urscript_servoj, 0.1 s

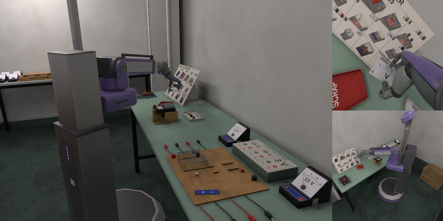R joints -12 82 36 -23 -51 40, 660 89 120, 0 -1 -100, 95 -31 0, 23, tips 15 18 107, 16 79 106, 7 32 70, -8 29 64, -17 31 57. Torso joints 696. Base. Camera -777 -1274 606, 67 68 -31, 71 -71 -4
servoj([-0.2170, 1.4253, 0.036, -0.4090, -0.8924, 0.6989])
rq_move(192)
set_thumb([0.015, 0.018, 0.107])
set_index([0.016, 0.079, 0.106])
set_middle([0.007, 0.032, 0.070])
set_ring([-0.008, 0.029, 0.064])
set_little([-0.017, 0.031, 0.057])
set_torso([0.696])
set_base([0.000, 0.000, 0.0000])

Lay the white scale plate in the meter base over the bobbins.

servoj([-0.3424, 1.4333, 0.065, -0.4830, -0.9632, 0.8741])
rq_move(234)
set_thumb([0.016, 0.025, 0.105])
set_index([0.017, 0.071, 0.104])
set_ring([-0.008, 0.029, 0.062])
set_little([-0.016, 0.030, 0.058])
set_base([0.000, 0.000, 0.0001])
